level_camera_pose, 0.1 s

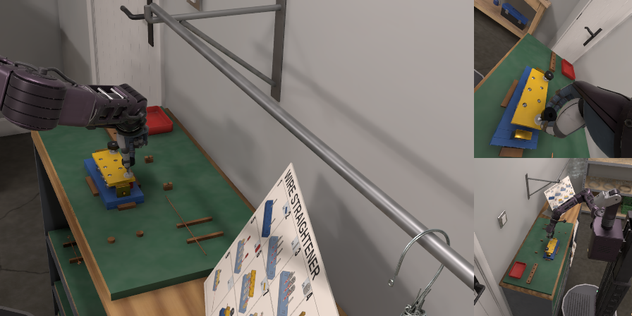R -219 732 1336, 0 100 0, -7 0 100, 22, tips 13 21 104, 20 55 105, 5 56 105, -8 34 48, -18 34 44. Base. Camera 841, 1 47 88, 100 -3 0
R445683584500600500493500600022t500500500i500500500m500500500r500500500l500500500 B500500500

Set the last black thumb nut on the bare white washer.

R445683584500600500492500600007t501512497i499495499m500494498
